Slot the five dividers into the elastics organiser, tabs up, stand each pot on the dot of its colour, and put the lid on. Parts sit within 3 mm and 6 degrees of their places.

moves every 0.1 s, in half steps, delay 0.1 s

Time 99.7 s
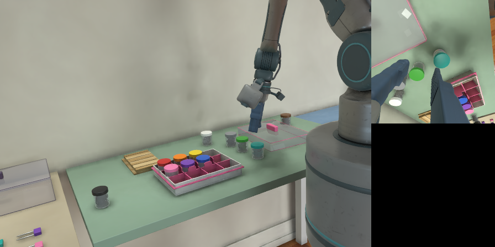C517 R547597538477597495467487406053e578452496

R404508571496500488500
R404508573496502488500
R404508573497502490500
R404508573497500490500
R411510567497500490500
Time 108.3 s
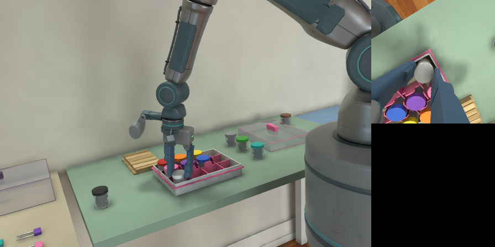C517 R477608482489599504406488532039e529461461

hold
hold
R504496500
R503490501
R498478501
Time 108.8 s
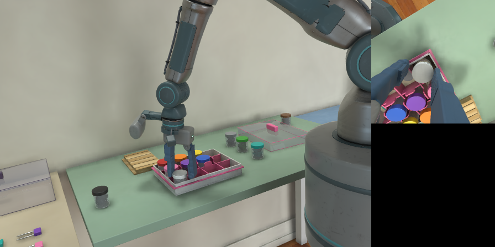C517 R477608482489599504406488532053e529461461

R503466510
R515460526
R533464553501498502500
R550474582
R559486600500498500500
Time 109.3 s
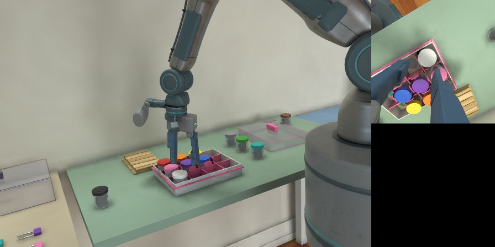C517 R481600490488599504406487531053e535456463

R562494605501496497500
R563498603502496499500
R563498603
R563496603502498499500
R561496604502496499500
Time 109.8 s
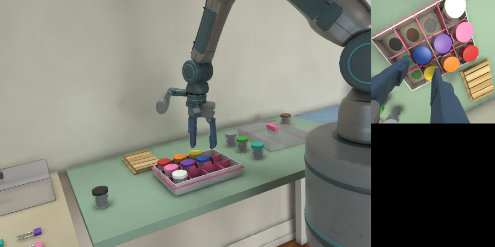C517 R497599519488599503405487529053e545456479

R561498604
R561498604502498499500
R563498603502496499500
R563498603
R559504600500498500500
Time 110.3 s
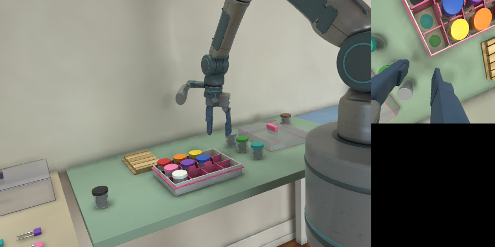C517 R513599548488599503404488525053e555461494

R553512592
R542514571502498499500
R526510543
R512506519
R505504506
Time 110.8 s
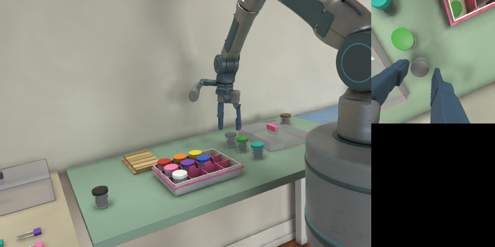C517 R524602568488599502404488524053e563470505

R502502499
hold
hold
hold
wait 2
R498498496
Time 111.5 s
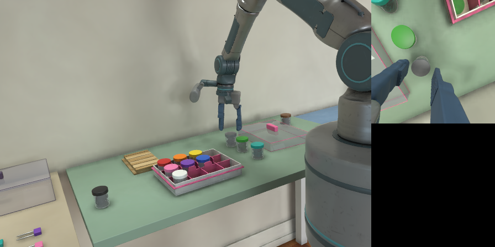C517 R524602568488599503404488524053e563470506

hold
hold
R501498497
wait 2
R504504500
R509510500
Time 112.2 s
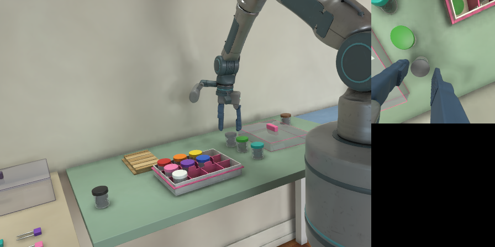C517 R524603568488599503404488524053e562471506

R506512499
R504512498
R504514498
R505516497
hold
